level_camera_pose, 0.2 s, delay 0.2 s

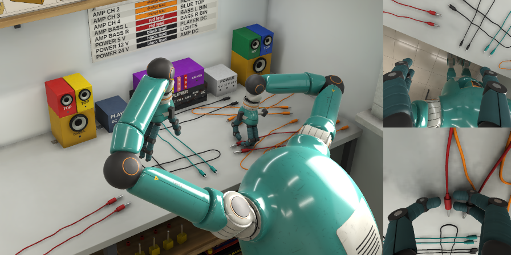R 201 1226 1719, -15 98 -10, 54 0 -84, 20, tips 0 -19 129, 12 18 131, -12 18 131. L -71 974 1360, 0 100 0, 59 0 81, 126, tips 0 75 145, 12 -74 147, -12 -74 147. Base. Camera 1231, 1 56 83, 100 -2 0
R550806680485598490554500416020t500500500i500500500m500500500 L482743590500600500559500581126t500500500i500500500m500500500 B500500500

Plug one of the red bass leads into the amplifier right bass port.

R550808680485598490554500416020i500499500m500499500
